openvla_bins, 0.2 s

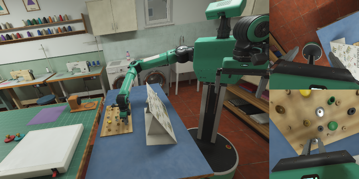R -64 257 1010, 12 89 44, 18 -46 87, 24. L 370 8 468, 13 89 44, -86 -12 50, 110. Base. Camera 1511, -12 -89 -44

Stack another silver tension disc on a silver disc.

127 121 125 128 128 128 1 128 128 128 128 128 128 255 128 128 128
